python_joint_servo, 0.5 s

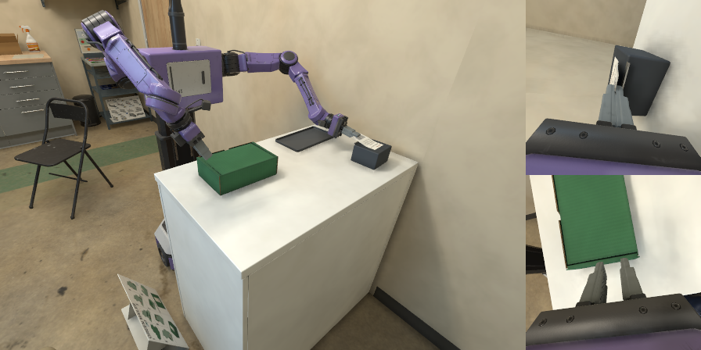R joints 133 19 16 77 25 -69 104, 597 -184 1046, 1 49 -87, 100 -2 0, 24. L joints 104 61 41 82 -44 36 48, 711 473 991, 98 11 -17, -17 -2 -99, 0. Torso joints 782. Base. Camera 1309 -522 1442, -66 54 -52, 61 79 4
right.servo_j([2.326, 0.333, 0.273, 1.347, 0.433, -1.207, 1.818])
right.gripper.move(0.024)
left.servo_j([1.807, 1.060, 0.721, 1.430, -0.775, 0.636, 0.831])
left.gripper.move(0.000)
torso.move(0.782)
base.move(0.000, 0.000, 0.000)

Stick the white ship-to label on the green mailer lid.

right.servo_j([2.323, 0.336, 0.273, 1.343, 0.436, -1.212, 1.819])
left.servo_j([2.257, 1.032, 0.464, 1.741, -0.187, 0.627, 0.361])
